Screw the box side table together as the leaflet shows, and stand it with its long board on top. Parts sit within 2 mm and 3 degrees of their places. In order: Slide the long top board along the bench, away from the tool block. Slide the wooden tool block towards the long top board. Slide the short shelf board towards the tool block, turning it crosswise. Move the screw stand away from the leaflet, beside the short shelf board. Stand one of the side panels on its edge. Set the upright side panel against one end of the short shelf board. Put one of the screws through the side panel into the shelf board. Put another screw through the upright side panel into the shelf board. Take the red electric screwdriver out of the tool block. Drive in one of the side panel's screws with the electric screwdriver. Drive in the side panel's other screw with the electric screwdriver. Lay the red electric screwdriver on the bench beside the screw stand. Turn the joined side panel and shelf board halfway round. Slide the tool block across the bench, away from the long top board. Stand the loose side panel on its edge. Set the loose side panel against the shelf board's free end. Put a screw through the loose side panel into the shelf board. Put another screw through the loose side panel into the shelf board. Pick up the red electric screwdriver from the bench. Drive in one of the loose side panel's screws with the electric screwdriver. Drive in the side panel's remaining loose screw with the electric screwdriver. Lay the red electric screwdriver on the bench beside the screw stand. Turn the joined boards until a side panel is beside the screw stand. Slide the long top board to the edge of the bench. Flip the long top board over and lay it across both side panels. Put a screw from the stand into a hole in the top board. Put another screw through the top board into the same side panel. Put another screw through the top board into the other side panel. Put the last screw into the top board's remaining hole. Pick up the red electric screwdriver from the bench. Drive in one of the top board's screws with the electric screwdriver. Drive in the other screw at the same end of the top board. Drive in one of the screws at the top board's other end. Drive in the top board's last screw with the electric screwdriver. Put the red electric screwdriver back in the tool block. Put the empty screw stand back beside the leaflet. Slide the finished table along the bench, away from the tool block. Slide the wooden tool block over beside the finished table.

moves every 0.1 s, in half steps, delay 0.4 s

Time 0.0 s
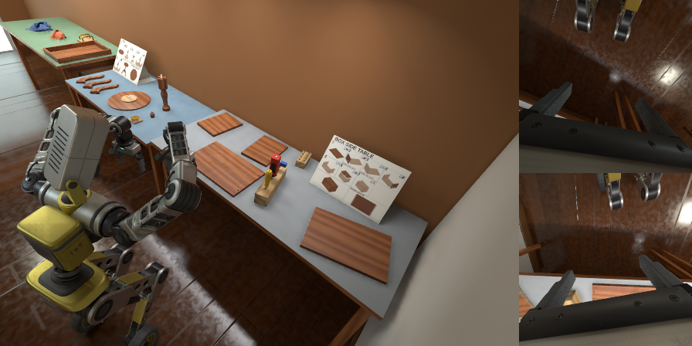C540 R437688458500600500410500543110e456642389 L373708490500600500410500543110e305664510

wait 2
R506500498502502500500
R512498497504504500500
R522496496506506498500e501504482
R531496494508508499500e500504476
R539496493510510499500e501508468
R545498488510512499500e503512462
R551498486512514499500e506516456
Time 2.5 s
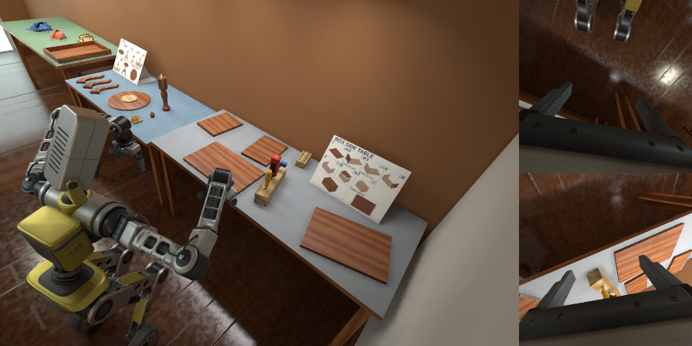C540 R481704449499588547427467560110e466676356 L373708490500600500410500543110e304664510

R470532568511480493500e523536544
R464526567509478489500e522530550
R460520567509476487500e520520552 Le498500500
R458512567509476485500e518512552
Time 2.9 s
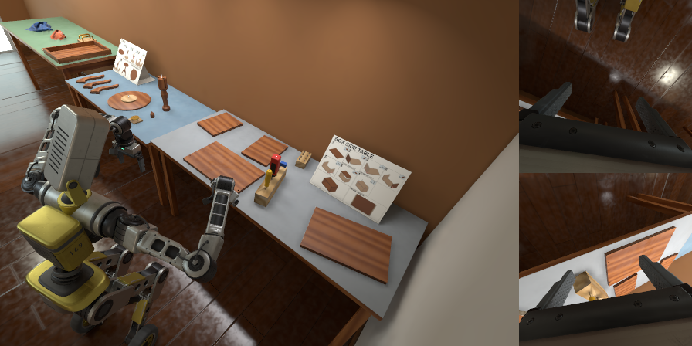C540 R479715462494582556420462547110e472692363 L373708490500600500410500543110e304664510

R456506567509474483500e516502553 Le500500500
R455506559507476483500e514496551
R460502551506480480500e508488545 Le500498498
R460502545506480480500e505482543
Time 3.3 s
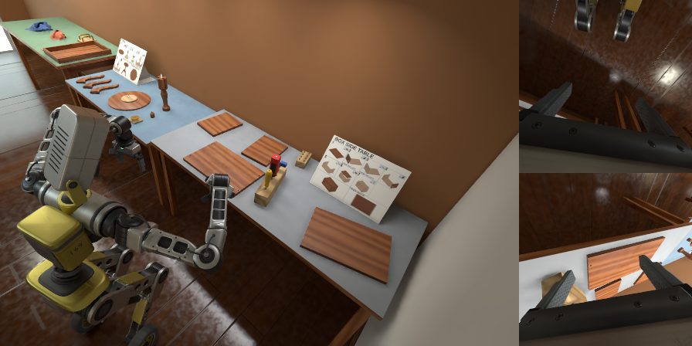C540 R472719476491579560410468530110e477696374 L373708490500600500410500543110e305664510

R465498539506480480500e505486539
R469498534503482482500e503486534
R473498530503486482500e502478530
R478496524503488484500e500478526
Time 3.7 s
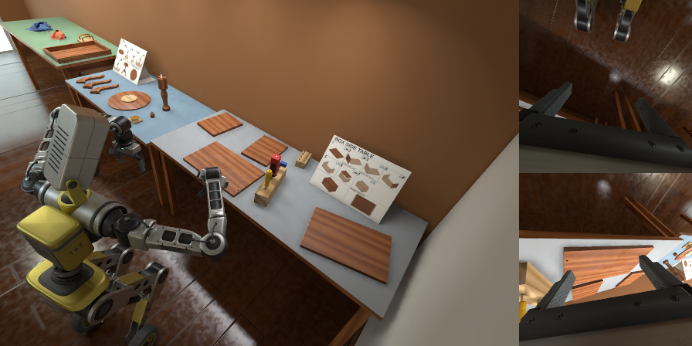C540 R463720488492578562403480513110e479694384 L373708490500600500410500543110e304664510

R482496519503490486500e501486518
R487498513503492490500e499488516
R491498509501494492500e499488512
R493498507500496494500e499490508
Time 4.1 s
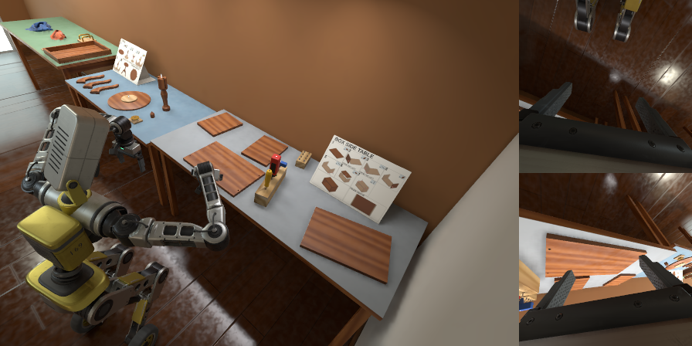C540 R457720494495577564400493501110e479690391 L373708490500600500410500543110e304664510

hold
hold
hold
R500520500500498500482
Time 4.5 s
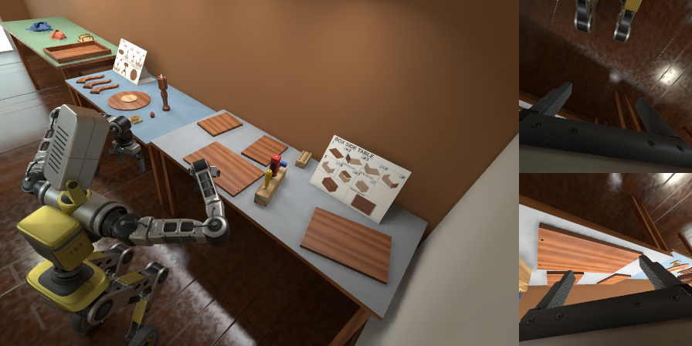C540 R455719497497577564400500496110e479688394 L373708490500600500410500543110e304664510

R500536500
R500528500
hold
R500500498
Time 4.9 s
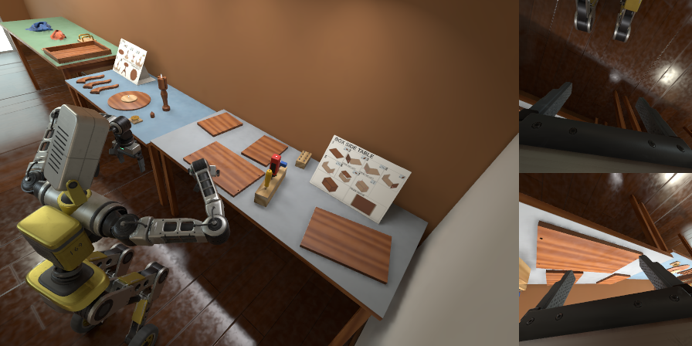C540 R454721497497576564400500495098e479688394 L373708490500600500410500543110e304664510

hold
hold
hold
B503500497
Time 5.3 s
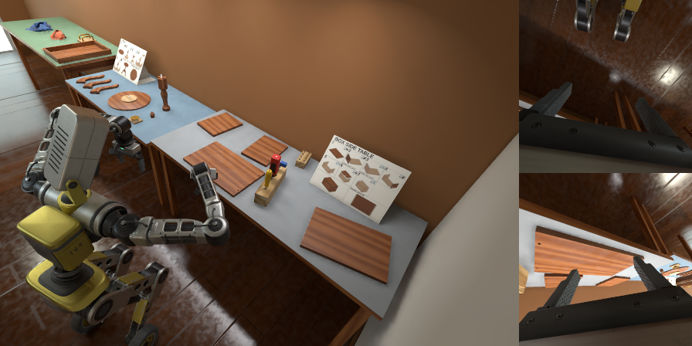C540 R454724497497576564400500495092e479689394 L373708490500600500410500543110e304664510

B512500486
B524499471
B537499456
R504502500 B547498444
R502502500 L502500500 B555497435
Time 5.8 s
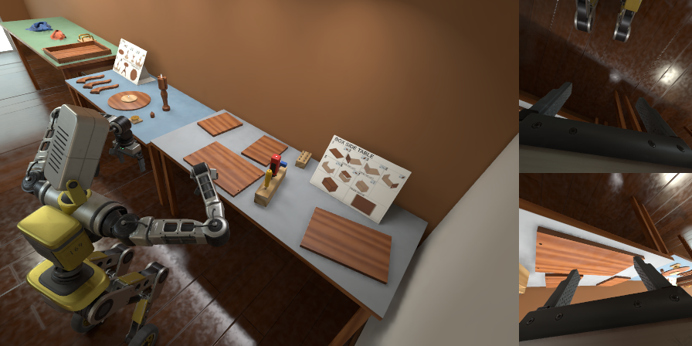C540 R456724497498576565400500497092e480689393 L375707491500600500410500544110e307664512

R502502498 B560496430
B562496427
L502500500 B560496428
B556496432
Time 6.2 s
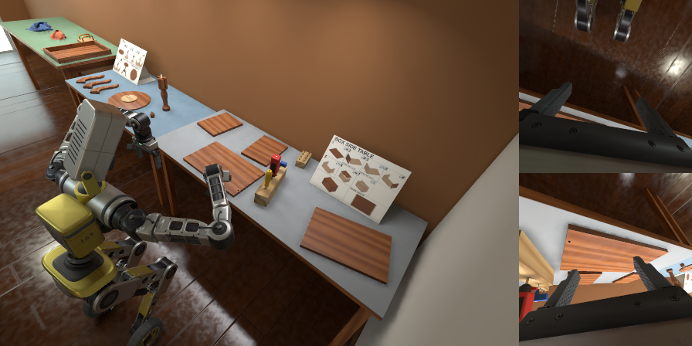C540 R479724495508576564401500512092e485689389 L397708502500600500418500558110e333664534

B550497440
L498500500 B541498451
B530499465
R498498502 B517499479
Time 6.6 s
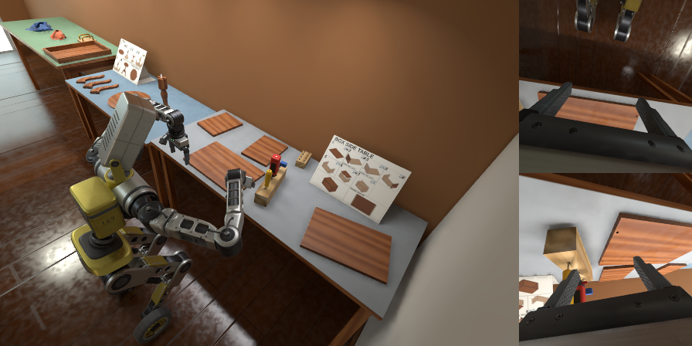C540 R508724488521576561406500533092e492689383 L430708512500600500432500574110e374664557

L498500500
R498498502
hold
L500500502
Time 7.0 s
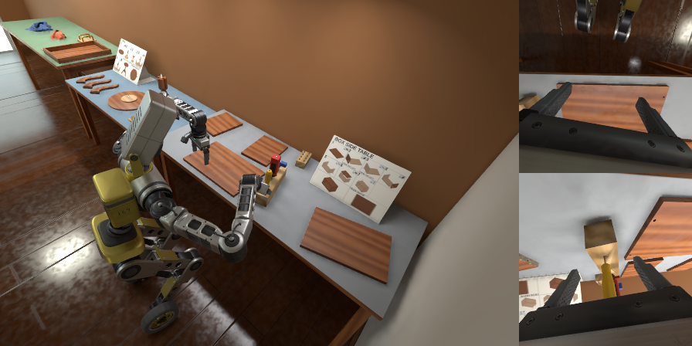C540 R523724482528577558410500544092e495689379 L448708515500600500441500581110e398664565

hold
hold
hold
L532518499490476501500
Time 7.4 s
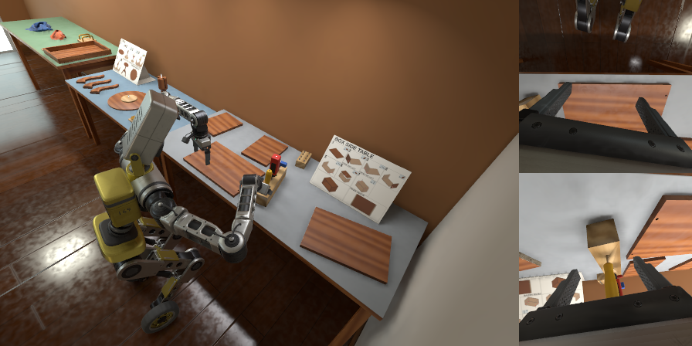C540 R523724482528576558410500544092e495689379 L448708514500600500441500581110e397664565

L562534499480452500500
L578542500476442500500
L578540498476442500500
L578540498476442500500
L578540498476442500500
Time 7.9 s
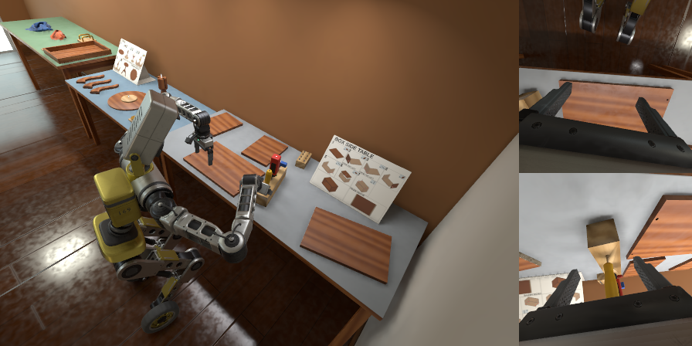C540 R523724482528576558410500544092e495689379 L454711514500600493428505570110e400667565

L580540499476442500500e527526492
L580540501478442500500
L580540501478442500500
L582540501476442500500
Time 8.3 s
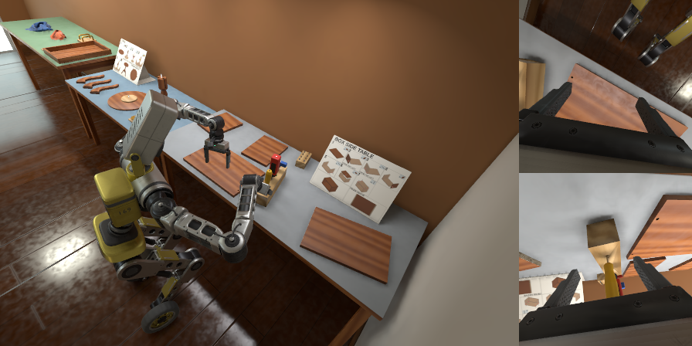C540 R523724482528576558410500544092e495689379 L471720514506597476406513531110e406674564

L582538503476442500500
L582538503476442500500
L582538503476442498500
L582538503476442498500
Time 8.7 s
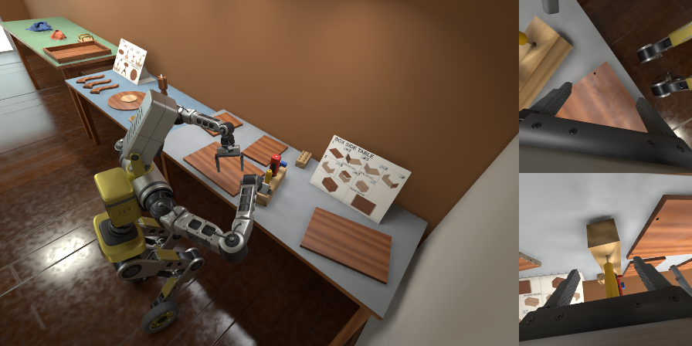C540 R523724482528576558410500544092e495689379 L488728514517592465402514487110e412680562

L582538505476442500500
L578536504478446500500
L550522502488466499500
L518506501496486498500
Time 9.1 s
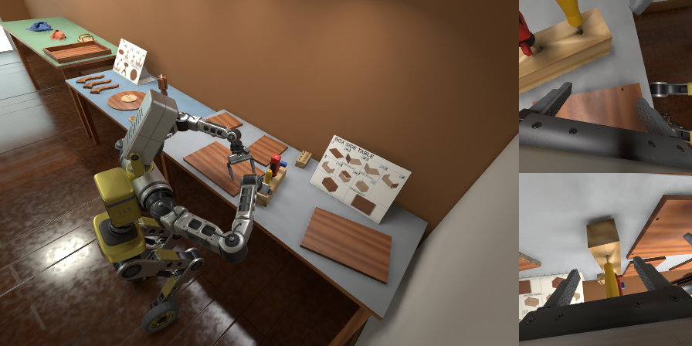C540 R523724482528577558410500544092e495689379 L503736515531586460414508450110e417686559

hold
L500500500500500500500
hold
hold
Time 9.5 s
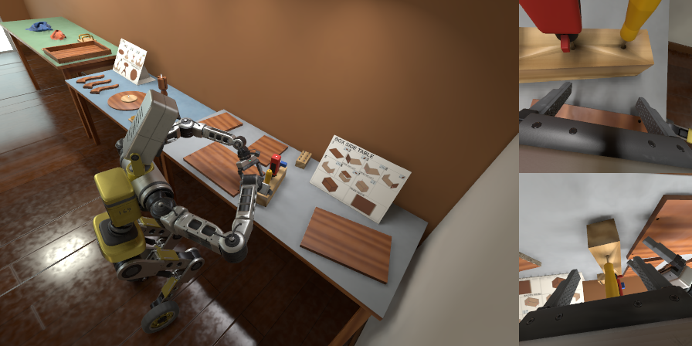C540 R523724482528576558410500544092e495689379 L516742515543581461434500425110e422692554

L498520500
L498540498
L498552498
L496548500
